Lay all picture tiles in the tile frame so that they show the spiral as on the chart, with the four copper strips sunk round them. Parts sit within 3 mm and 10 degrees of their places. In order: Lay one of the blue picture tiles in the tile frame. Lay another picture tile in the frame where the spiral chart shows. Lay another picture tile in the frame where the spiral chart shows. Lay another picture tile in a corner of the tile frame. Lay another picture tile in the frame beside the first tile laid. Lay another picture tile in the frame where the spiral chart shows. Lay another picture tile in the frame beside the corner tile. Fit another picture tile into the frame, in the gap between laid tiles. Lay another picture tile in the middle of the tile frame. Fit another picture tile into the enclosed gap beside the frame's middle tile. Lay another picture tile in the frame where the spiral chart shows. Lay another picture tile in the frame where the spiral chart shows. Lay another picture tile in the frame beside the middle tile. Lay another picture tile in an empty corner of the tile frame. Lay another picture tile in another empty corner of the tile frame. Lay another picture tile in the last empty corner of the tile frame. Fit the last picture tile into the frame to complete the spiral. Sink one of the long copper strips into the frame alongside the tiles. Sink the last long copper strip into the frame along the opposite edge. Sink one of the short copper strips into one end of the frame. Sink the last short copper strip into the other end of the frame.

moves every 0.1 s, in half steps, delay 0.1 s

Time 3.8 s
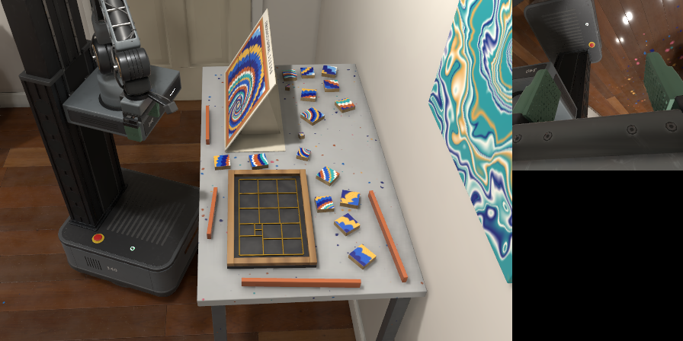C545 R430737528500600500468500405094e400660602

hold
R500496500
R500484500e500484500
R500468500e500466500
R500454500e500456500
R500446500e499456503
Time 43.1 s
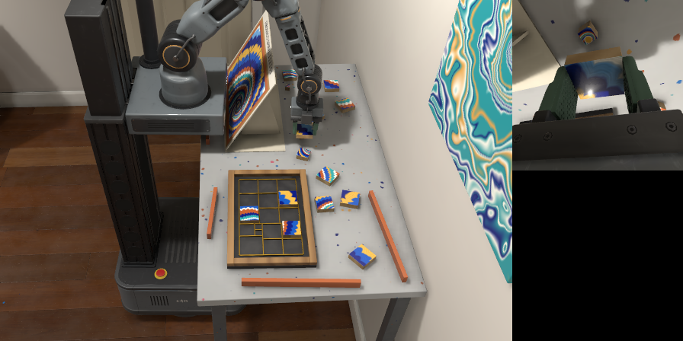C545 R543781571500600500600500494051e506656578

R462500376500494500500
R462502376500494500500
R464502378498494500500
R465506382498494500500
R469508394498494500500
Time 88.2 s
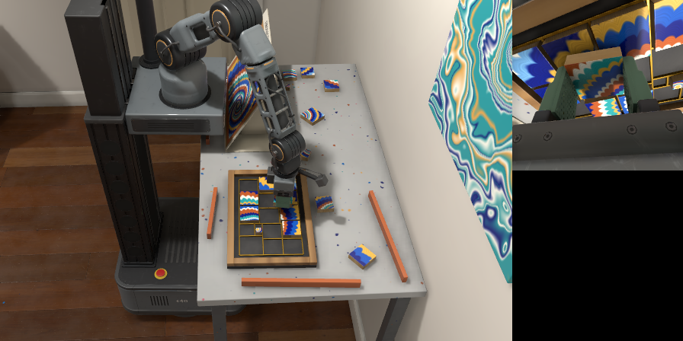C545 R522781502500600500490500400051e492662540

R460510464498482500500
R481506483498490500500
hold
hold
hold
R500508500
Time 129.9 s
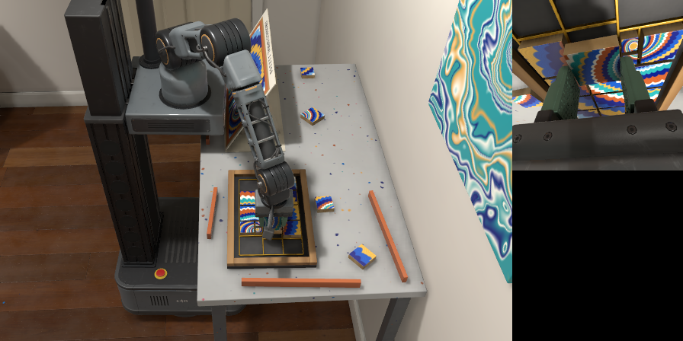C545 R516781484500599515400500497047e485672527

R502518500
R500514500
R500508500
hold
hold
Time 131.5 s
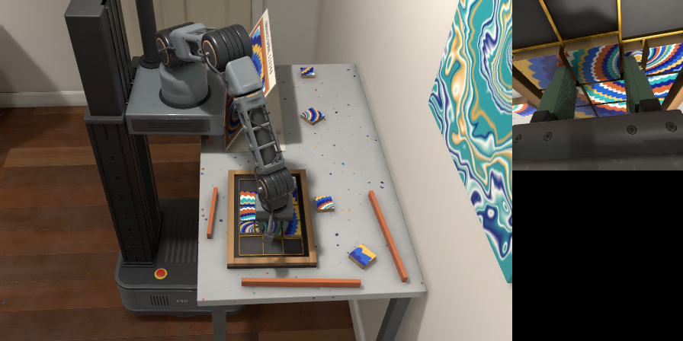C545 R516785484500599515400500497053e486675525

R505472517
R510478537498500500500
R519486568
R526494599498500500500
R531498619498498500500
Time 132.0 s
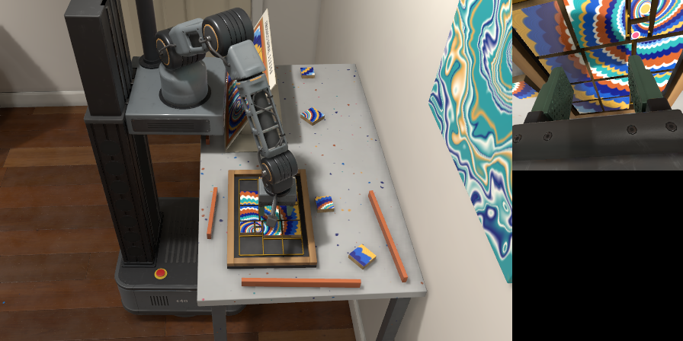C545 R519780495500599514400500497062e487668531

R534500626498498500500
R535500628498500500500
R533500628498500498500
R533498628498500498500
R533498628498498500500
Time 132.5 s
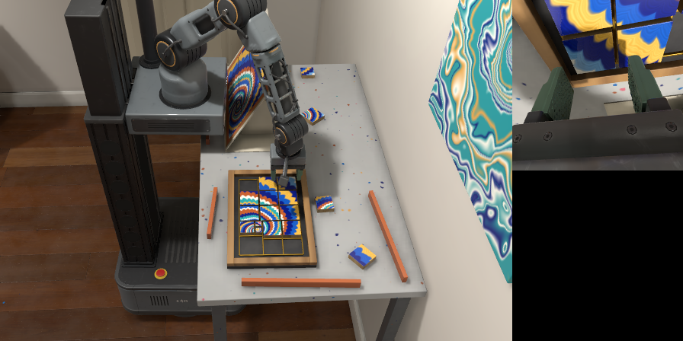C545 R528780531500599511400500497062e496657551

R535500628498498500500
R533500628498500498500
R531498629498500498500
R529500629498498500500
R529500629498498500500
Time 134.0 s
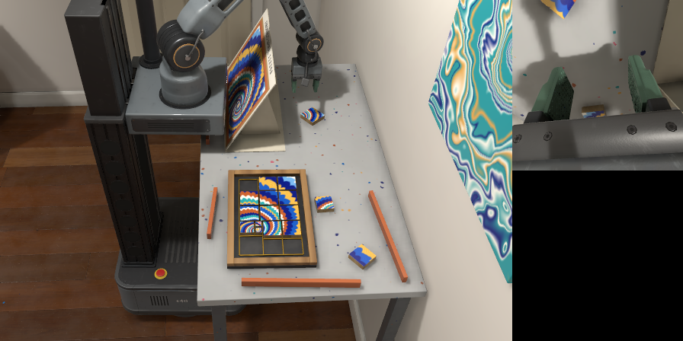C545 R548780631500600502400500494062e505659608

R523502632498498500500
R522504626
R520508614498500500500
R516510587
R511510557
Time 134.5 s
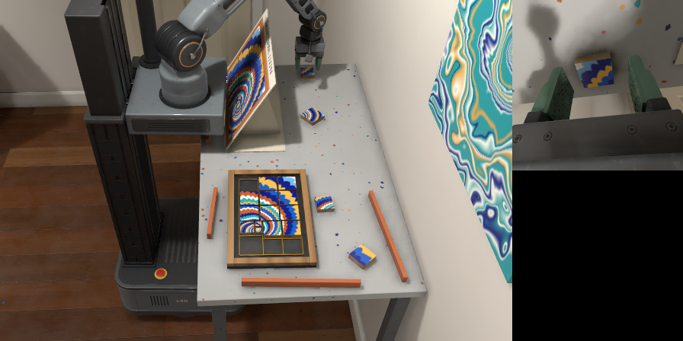C545 R553781663500600500400500493062e505671625

R506506525
R503502508
hold
R500500500500498500500
hold
R500502500
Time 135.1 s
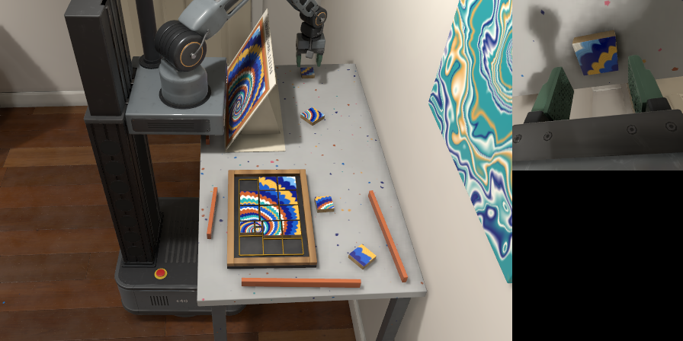C545 R554782668500600500400500493062e506676629

R500516498
R500534498
R500542498
R502538500
R500526498
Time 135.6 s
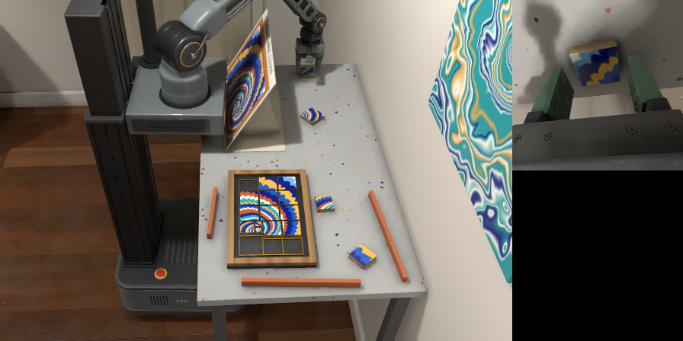C545 R554789668500600500400500492062e508681630

R500514498
hold
hold
R500500500500500498480
R500500500
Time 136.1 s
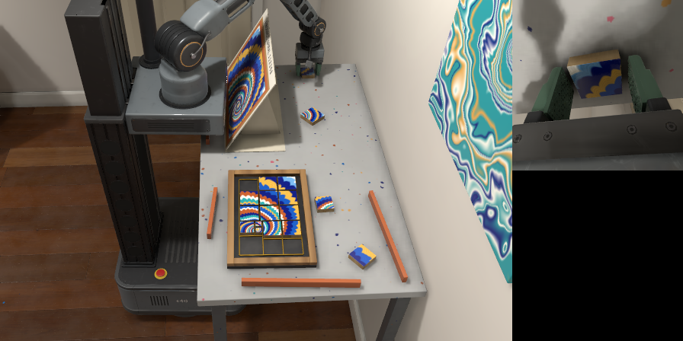C545 R554791668500600500400500492062e508682630

hold
hold
hold
hold
hold
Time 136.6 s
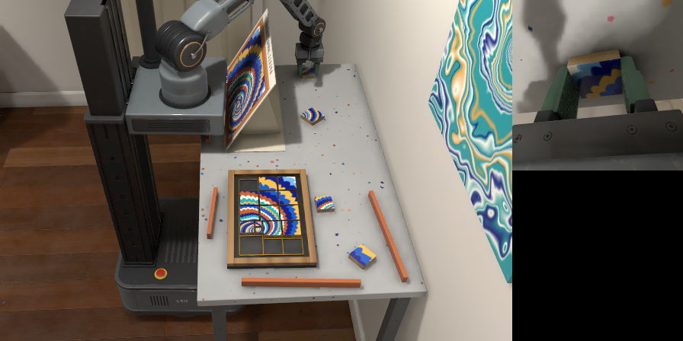C545 R554791668500600500400500492047e508682631

R500500500500500500493
R500500500500500500504
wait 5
R500482500
R500464498
R499450484
R496450462
R493464428
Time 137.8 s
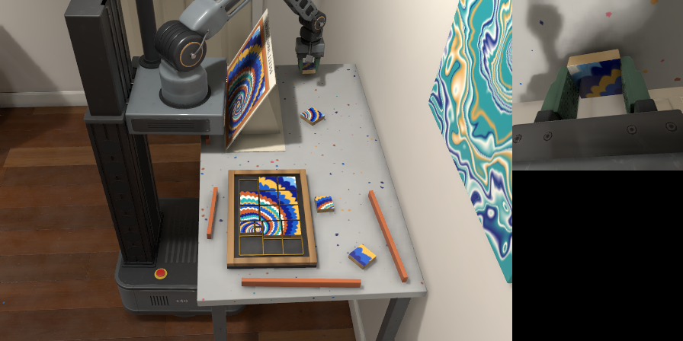C545 R553784666501600500400501492047e506677629

R488482399
R485494379500502502500
R483498371
R483500369
R483500369
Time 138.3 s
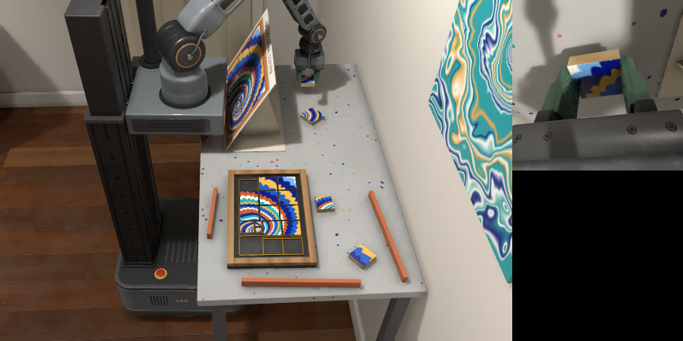C545 R550780634500600501400500493047e506662612

R483500369
R483498369498502500500
R483500369
R483500371
R485500369
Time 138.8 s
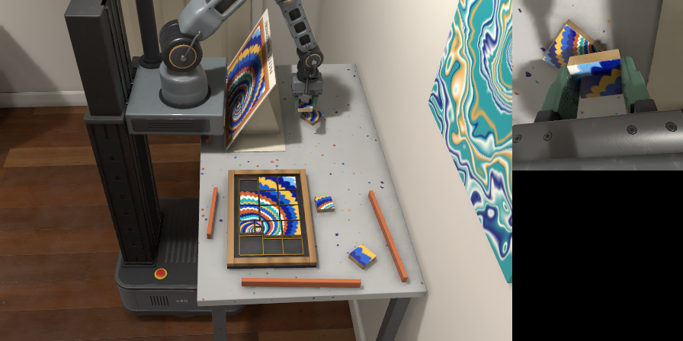C545 R546780603500600500400500494047e506657597

R485500369
R485500369
R485500369498502498500
R485500369
R485500367
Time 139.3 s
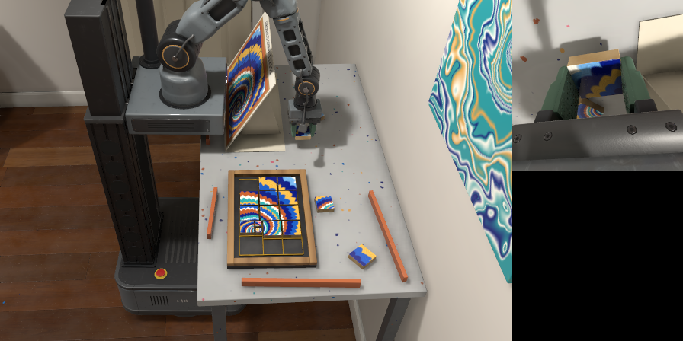C545 R542780568501600500400501495047e505655577

R485500369
R485500369
R485502369500502500500
R485502367
R485500367
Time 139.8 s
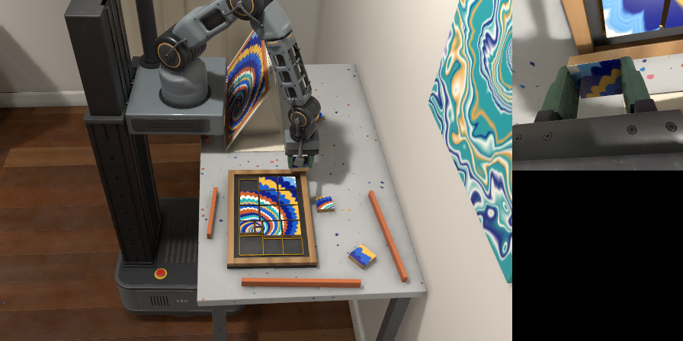C545 R537780534501600500400501496047e501658557

R485500369
R487502368
R486502364498502500500
R485502367
R485502369
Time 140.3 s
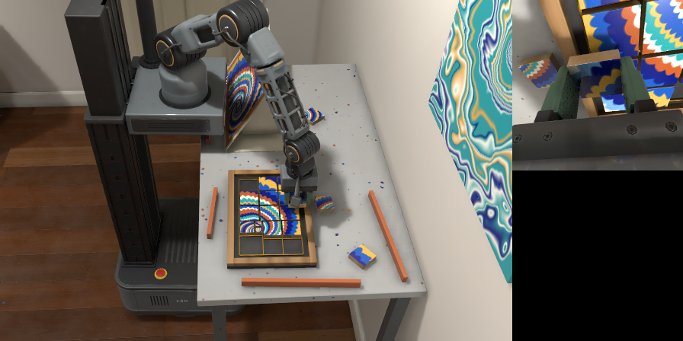C545 R533780499501600500400501497047e495666540

R486506375
R487510383
R490512412498502500500
R495510444
R498506474
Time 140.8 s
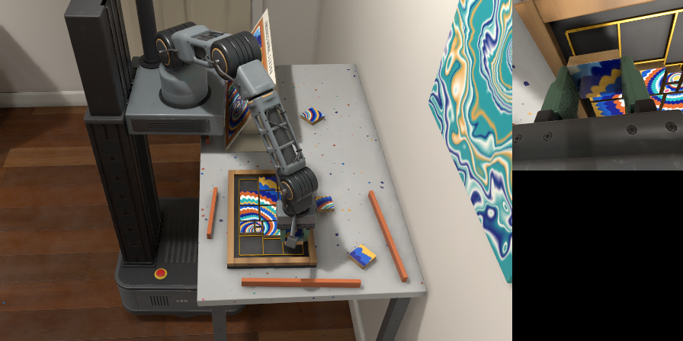C545 R530782471500600500400500498047e492680526

R501502492
hold
hold
hold
R500508500
R500516500
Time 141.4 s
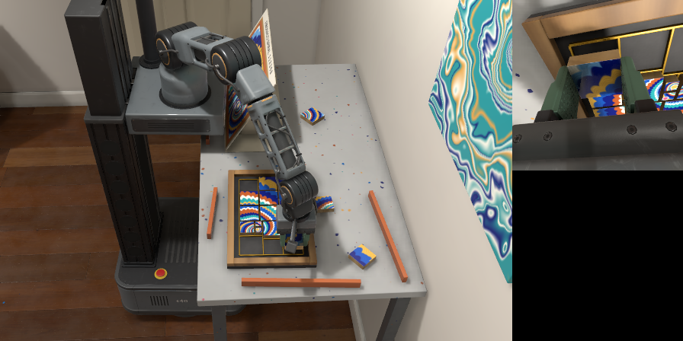C545 R530783469500600499400500498047e491683525

R500520500
R500518500
R500516500
R500514500
R500510502
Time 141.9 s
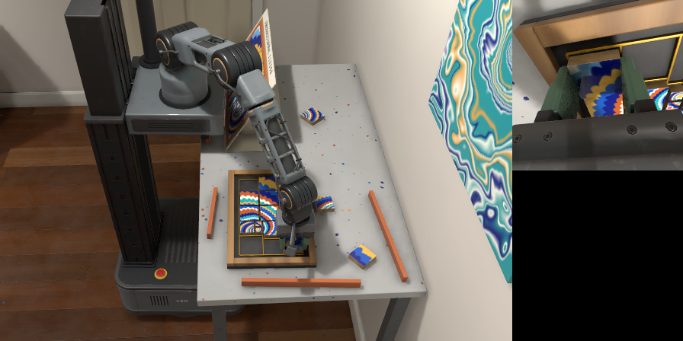C545 R530787468500600499400500498047e492686524

hold
hold
R500500500500500500510
R500500500500500500506
hold
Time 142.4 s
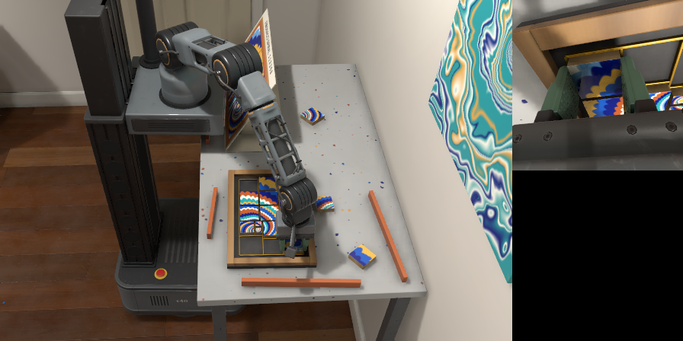C545 R530788469500600499400500498048e492686523

hold
hold
hold
hold
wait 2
R500484500
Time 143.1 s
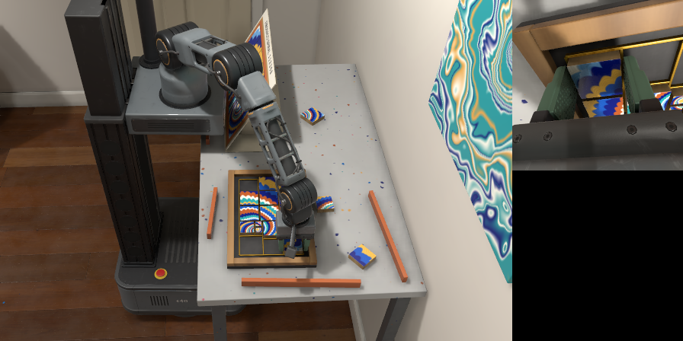C545 R530788469500600499400500498053e492686523

R500468502500498500519
R503458516500492500500
R508460535502484500500
R515474567500470502500
R518490596500454502500
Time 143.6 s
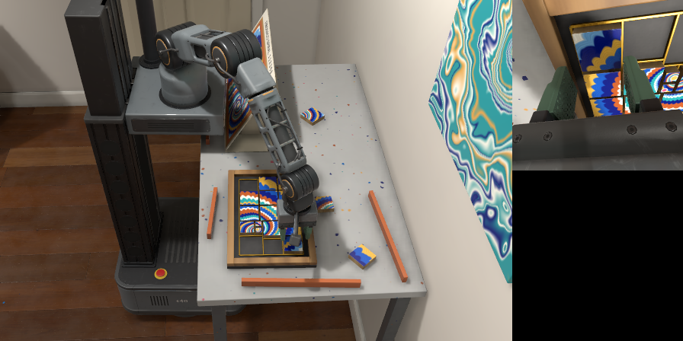C545 R531780476500600499401500485063e492676528

R521500616500446500500
R522500622502442500500
R522500624502440500500
R524498624500442500500
R522498624500442500500
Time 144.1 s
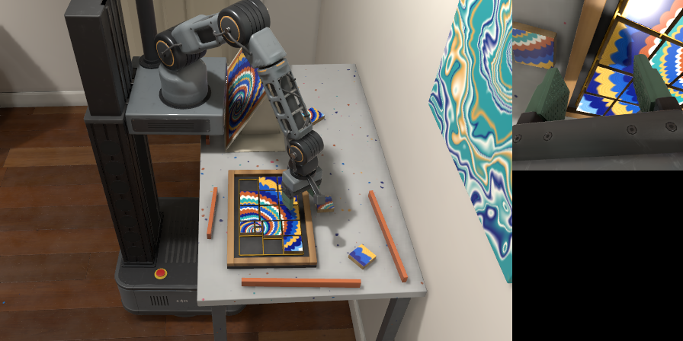C545 R536780505500600499419500442072e496666540

R522500624502442502500
R522500624502440502500
R524500624502440500500
R524500622500442500500
R524500622500442500500
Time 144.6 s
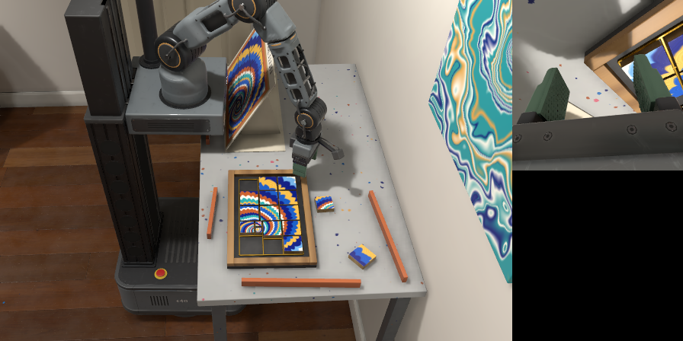C545 R542780538500600499461499408072e502659556

R524500624502442500500
R524500626502440500500
R524500624502440500500
R524500624502440502500
R524502624502442502500
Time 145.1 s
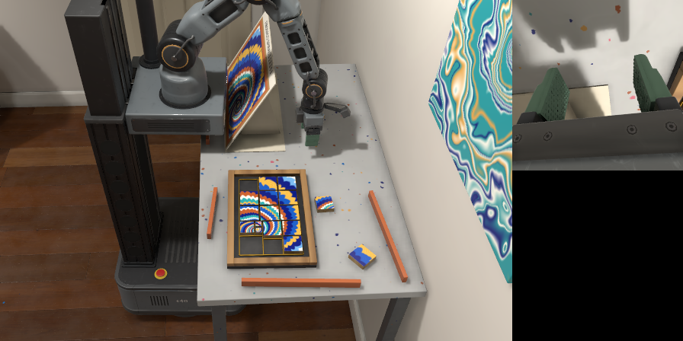C545 R548780570500600499514499401072e506657575

R524502624500442500500
R523506620502444500500
R524508610502448500500
R517510582502460500500
R513508553502476500500
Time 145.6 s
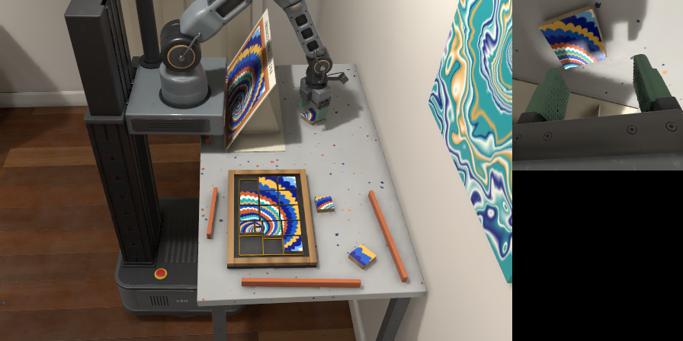C545 R553781601500600499560500420072e509659593

R506506523502490500500
R503502508
R502500500500500500500
hold
hold
R500518500
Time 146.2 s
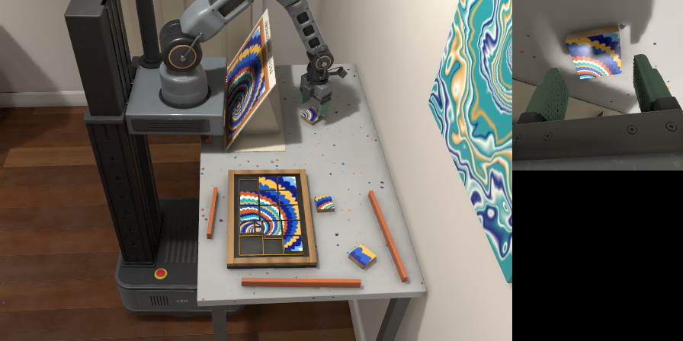C545 R554782606500600500566500425072e510661597

R498534502
R498542502
R500536500
R500526498
R500514500
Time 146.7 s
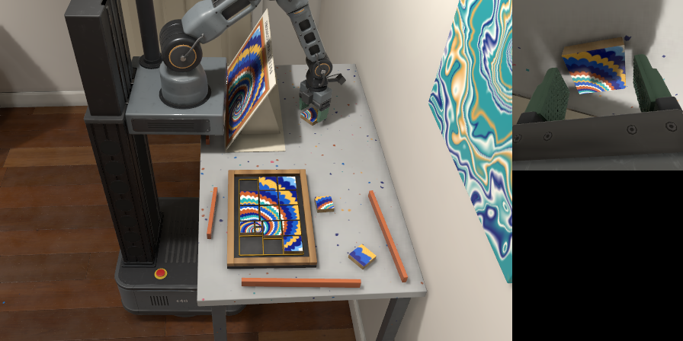C545 R554790606500600500566500425072e515667598

R500506500
hold
hold
R500500500500500500480
hold
hold
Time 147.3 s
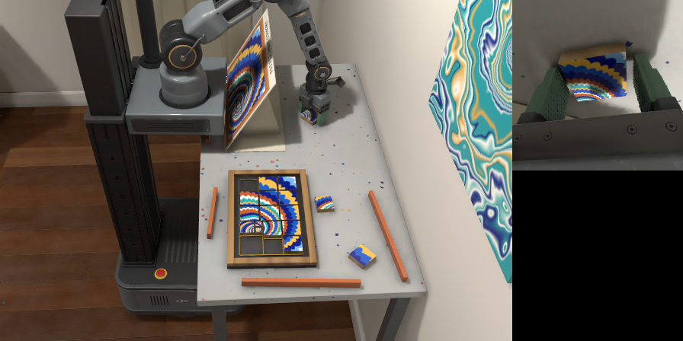C545 R554792606500600500566500425072e515668598

hold
hold
hold
hold
R500500500500500500494
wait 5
R500482500
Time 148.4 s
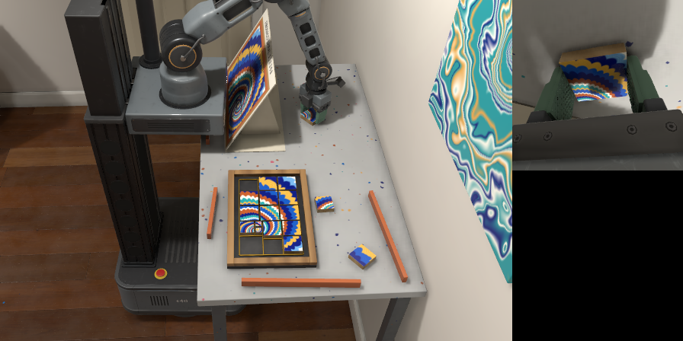C545 R554792606500600500566500425058e515668598

R500464498
R497450482500506500500
R494450461500516500500
R489464429500532500500
R482484400500544500500
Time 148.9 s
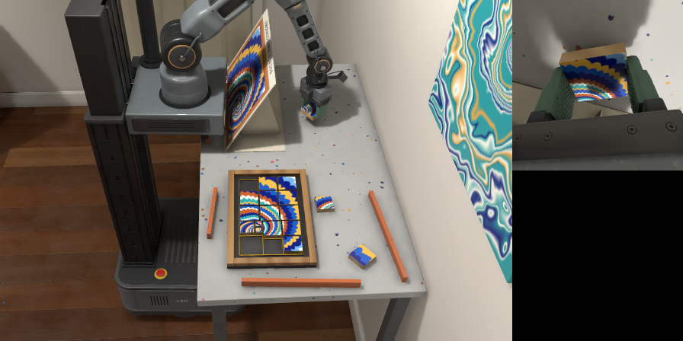C545 R553781598500600500556500417058e509659592

R474496379500554500500
R470498373500558500500
R465500372498558500500
R463500372498558500500
R459500373498560500500
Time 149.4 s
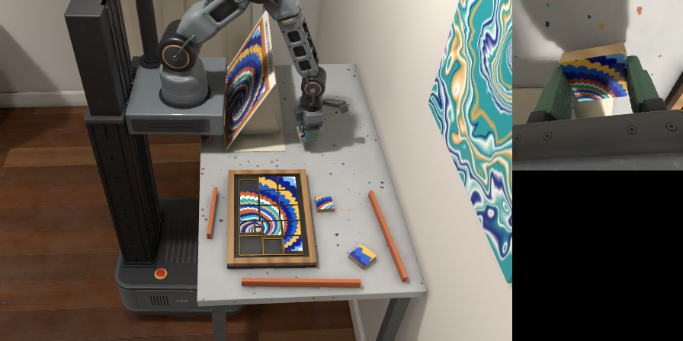C545 R546781568500600500514500401058e507657577

R453500374498560500500
R452500376498560500500
R450500378498560500500
R446500379500560502500
R444500377500560502500
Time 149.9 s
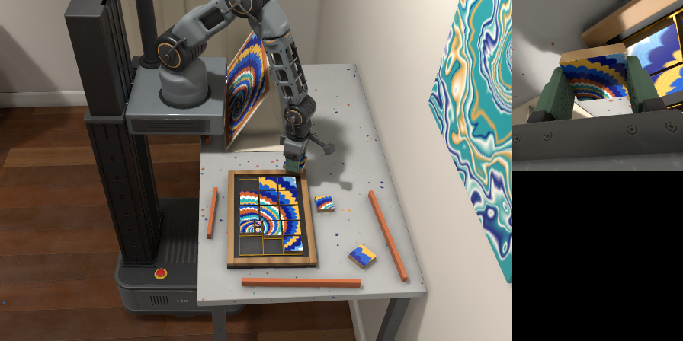C545 R533780535500600500460500409058e500657558

R442500378498558500500
R442500380498558500500
R440500380498560500500
R440502380498560500500
R440502380498558500500
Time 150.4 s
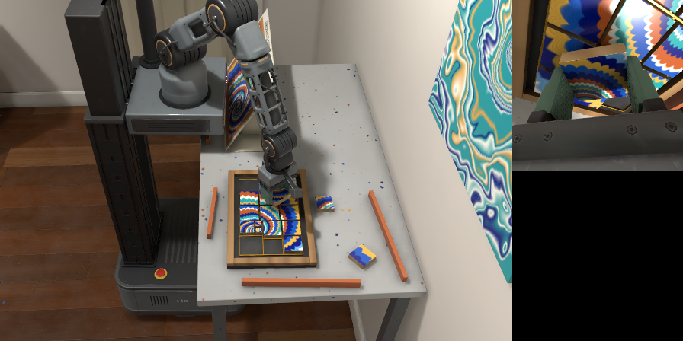C545 R518780504501600500418501443058e489660540

R442504380500558502500
R445506383500558502500
R452510392498552500500
R465510419498540500500
R480510449498524500500
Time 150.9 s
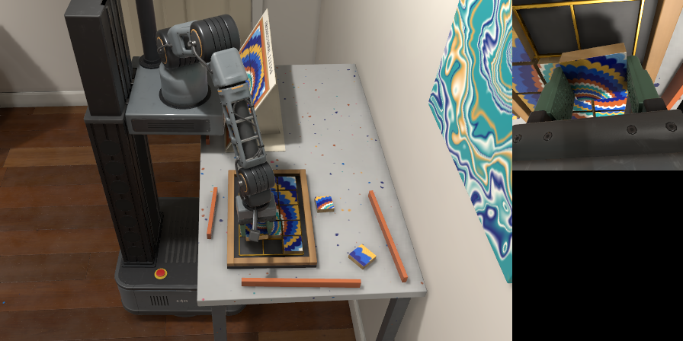C545 R504782474500600500401500489058e480669526

R492506475498512500500
hold
hold
hold
R502508500
R502516500
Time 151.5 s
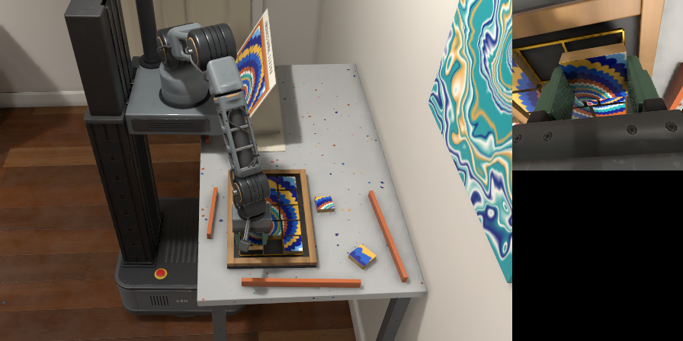C545 R502783469500600500400500498058e478672523

R500520500502500498500
R500520500
R498518500500500500500
R500514500
R500508500
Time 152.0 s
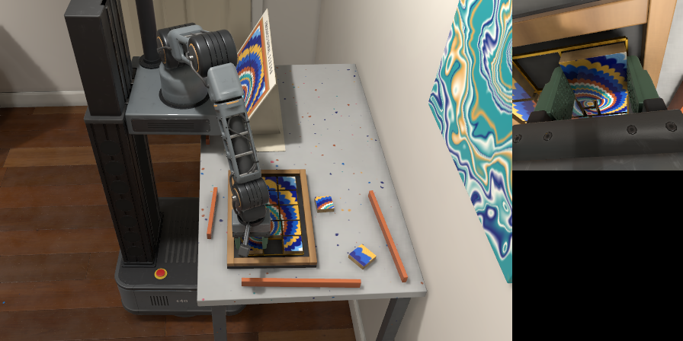C545 R502788469501600500400501498058e478676521

R500504500
hold
hold
R500502500500500500510
R500502500500500500506
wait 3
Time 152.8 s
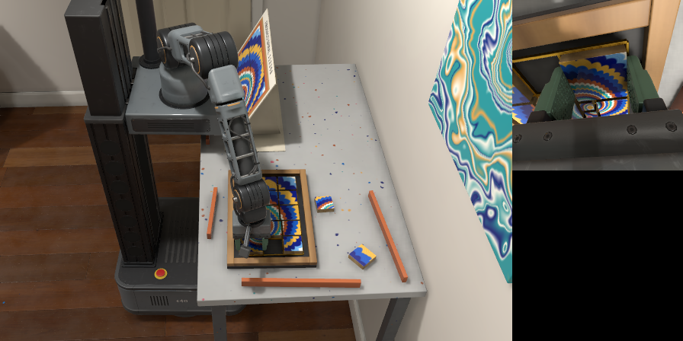C545 R502788469500600500400500498058e479677521

hold
hold
hold
R500482500
R502466502
R510458515
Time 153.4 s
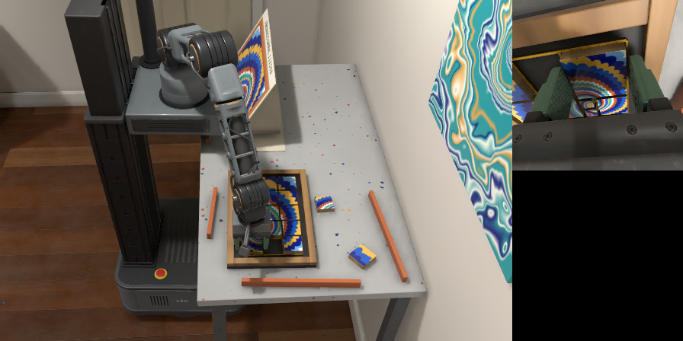C545 R502785469501600500400501498064e478674522

R523460531
R542472558500502500500
R560490584500504500500
R571500600500506500500
R576500605
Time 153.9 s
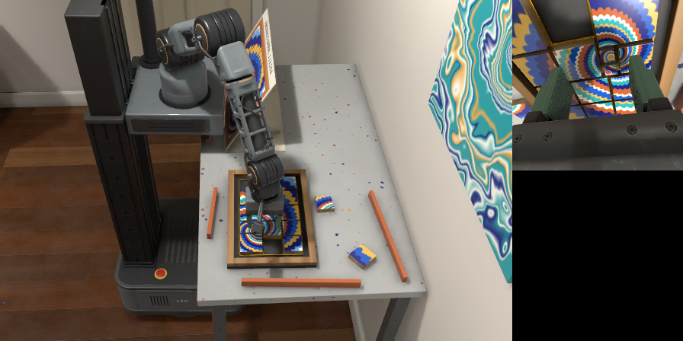C545 R512780484501600500400501500064e482667529

R576498607500504500500
R576498607500506500500
R576500607502506500500
R576500607502504500500
R576500609502504500500
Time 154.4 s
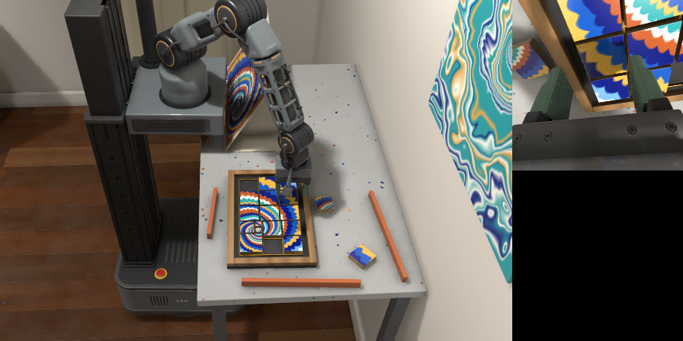C545 R532780512500600500400500504064e494662543

R576500607500506500500
R578500607500506500500
R578500607
R576502607502504500500
R578502609502506498500
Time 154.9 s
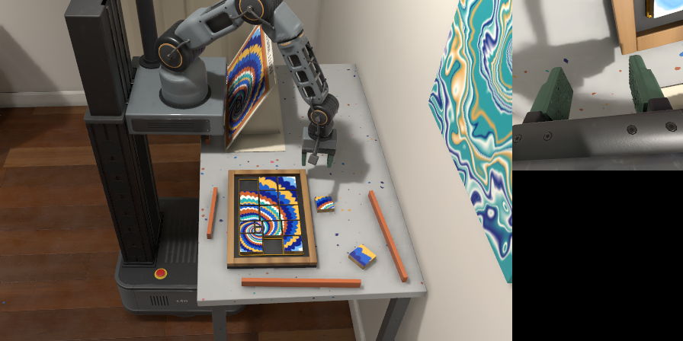C545 R552780541500600499400500508064e506662559

R578502609502506498500
R578500607500504500500
R575500603500504500500
R570500594502504500500
R552500571502504500500
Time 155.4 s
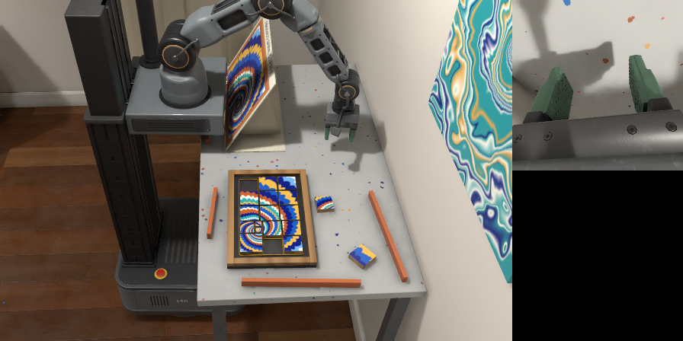C545 R572780569500600499401500513064e515667575

R534500545
R515500520
hold
hold
hold
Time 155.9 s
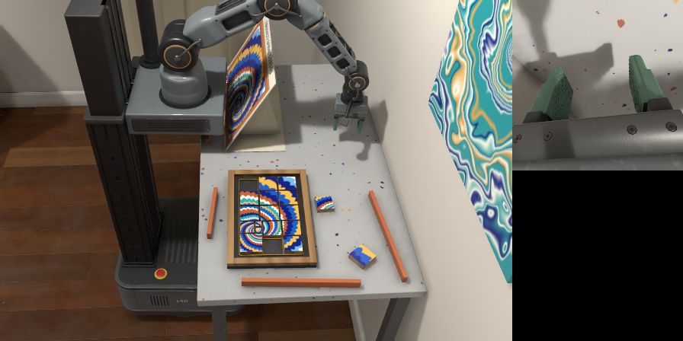C545 R578780578500600500401500514064e518671581

hold
R500500500 B499500498
B497500494
B494500487
B491500479
R500500498 B488500471
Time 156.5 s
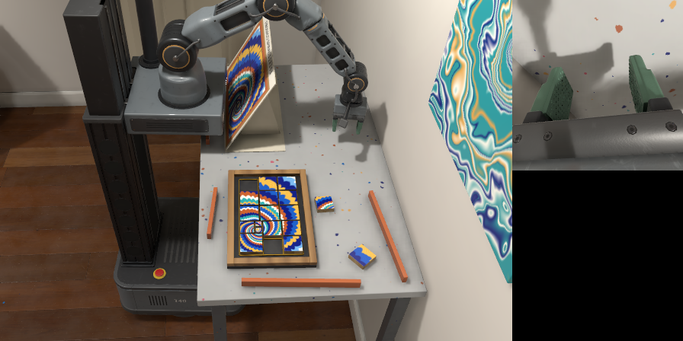C545 R576780575500600500401500516064e517671579

B484501465
R500500498 B481501458
B479501453
B476501448
B473501442
